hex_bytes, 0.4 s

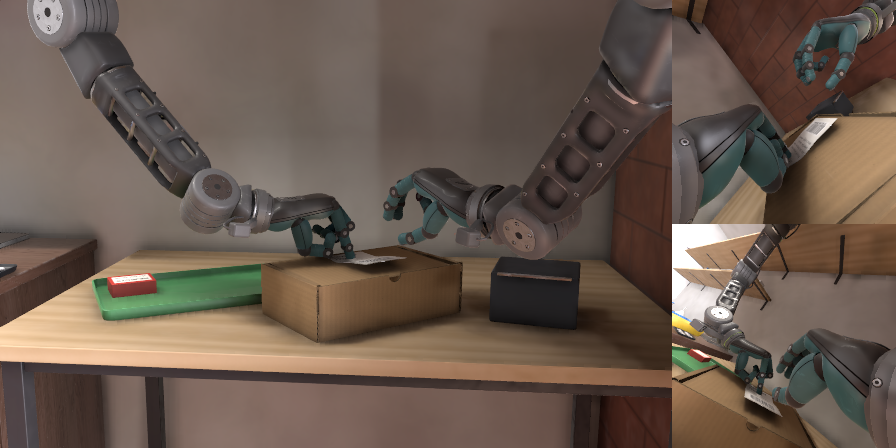R 89 168 961, -48 61 63, -34 -79 51, 22, tips 15 28 124, 24 65 125, 6 65 125, -10 40 65. L 15 231 1059, 57 78 23, -74 62 -26, 0, tips 21 -44 80, 17 -50 125, 6 -44 74, -10 -40 66. Base. Camera 1095, 0 17 99, 100 0 0

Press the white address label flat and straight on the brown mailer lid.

800800800800800800C3D80080080080080080080080080080080080C7BE7DB7F88018027D8FFF80080080080181D7F2800800800800800800800800800
